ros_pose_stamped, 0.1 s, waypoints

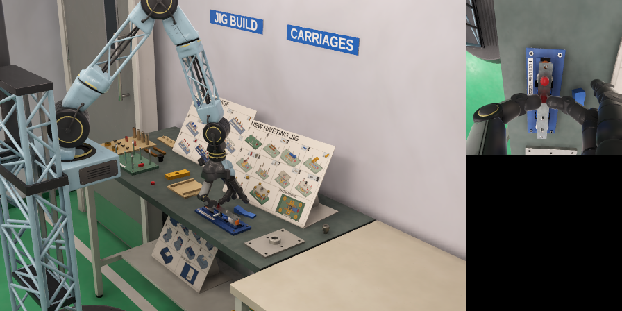R 459 -281 52, 0 0 -100, 100 -3 0, 7, tips 0 -17 157, 30 96 176, 0 14 160, -30 104 173. Base. Camera -753 -1840 1011, 59 72 -36, 77 -64 0
pose: {position: {x: 0.4592, y: -0.2813, z: 0.0520}, orientation: {x: 0.717, y: 0.697, z: 0.001, w: 0.002}}
gripper: {position: 0.0074}
thumb: {thumb_x: 0.0000, thumb_y: -0.0169, thumb_z: 0.1573}
index: {index_x: 0.0303, index_y: 0.0955, index_z: 0.1761}
middle: {middle_x: 0.0000, middle_y: 0.0138, middle_z: 0.1596}
ring: {ring_x: -0.0303, ring_y: 0.1039, ring_z: 0.1729}
base: {forward: 0.0000, left: 0.0000, turn_left: 0.000}

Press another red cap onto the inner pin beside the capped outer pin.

pose: {position: {x: 0.4591, y: -0.2813, z: 0.0502}, orientation: {x: 0.721, y: 0.693, z: 0.003, w: 0.003}}
gripper: {position: 0.0000}
thumb: {thumb_x: 0.0000, thumb_y: -0.0079, thumb_z: 0.1528}
index: {index_x: 0.0303, index_y: 0.0949, index_z: 0.1761}
middle: {middle_x: 0.0000, middle_y: -0.0007, middle_z: 0.1521}
ring: {ring_x: -0.0303, ring_y: 0.1059, ring_z: 0.1714}
base: {forward: 0.0002, left: 0.0000, turn_left: 0.000}
